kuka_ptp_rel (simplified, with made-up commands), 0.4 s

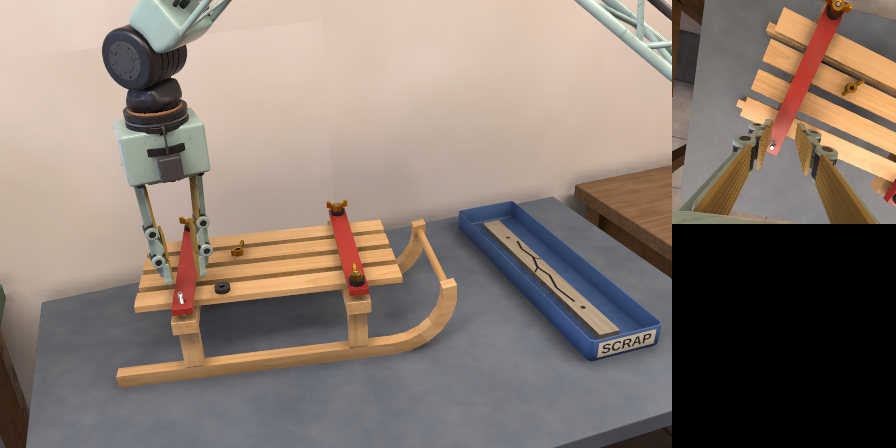R joints -28 47 84 0 48 43, 815 425 207, 1 0 -100, -24 -97 -1, 40. Torso joints 146. Base. Camera -97 773 764, 72 -52 -47, -61 -79 -5

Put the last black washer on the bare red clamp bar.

PTP_REL {A1 1.07, A2 -1.91, A3 3.40, A4 0.22, A5 -1.18, A6 -35.81}
